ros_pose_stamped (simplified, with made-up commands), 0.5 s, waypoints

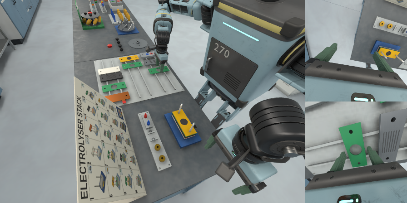R 258 -333 31, 1 0 -100, -16 -99 0, 65. L 475 336 226, 0 0 -100, -13 -99 0, 110. Base. Camera 713 333 619, -35 -54 -76, -88 48 6
right_pose: {position: {x: 0.2580, y: -0.3325, z: 0.0314}, orientation: {x: -0.997, y: 0.078, z: -0.004, w: 0.002}}
right_gripper: {position: 0.0651}
left_pose: {position: {x: 0.4746, y: 0.3357, z: 0.2263}, orientation: {x: -0.998, y: 0.065, z: 0.000, w: 0.001}}
left_gripper: {position: 0.1100}
base: {forward: 0.0000, left: 0.0000, turn_left: 0.000}

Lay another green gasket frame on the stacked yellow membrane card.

right_pose: {position: {x: 0.2597, y: -0.3323, z: 0.0165}, orientation: {x: -0.997, y: 0.081, z: -0.003, w: 0.000}}
left_pose: {position: {x: 0.4744, y: 0.3357, z: 0.2266}, orientation: {x: -0.998, y: 0.065, z: 0.000, w: 0.001}}
base: {forward: 0.0000, left: -0.0002, turn_left: 0.000}
